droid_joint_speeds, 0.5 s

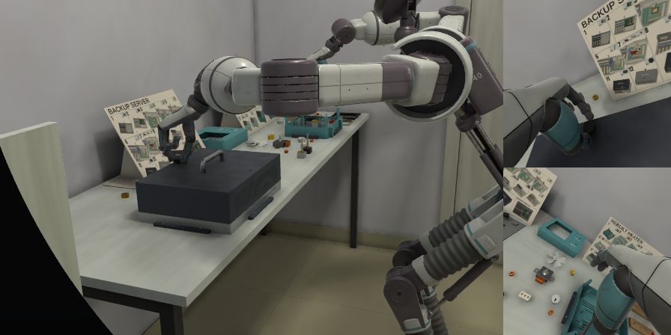R joints 61 105 -23 127 82 -56 38, 581 -464 1014, 0 0 -100, 100 0 0, 119, tips 21 -28 143, 30 144 145, 6 145 145. L joints 134 66 -104 114 55 -69 71, 763 354 918, 3 2 -100, -96 -27 -4, 12, tips 12 -36 153, 33 -81 155, 9 -55 87. Torso joints 338. Base. Camera -32 1628 1325, 38 -88 -29, -92 -39 -4

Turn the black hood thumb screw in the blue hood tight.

[0.00, 0.00, 0.00, 0.00, 0.00, 0.00, 0.00, 0.00, 0.000, 0.000, 0.000, 0.000, 0.000, 0.000, 0.000, 0.000, 0.000, 0.00, 0.00, 0.00, 0.00, 0.00, 0.00, 0.00, 1.00, 0.004, -0.026, -0.005, -0.004, 0.027, -0.005, 0.000, 0.000, 0.000, 0.000, 0.000, 0.000, 0.000]
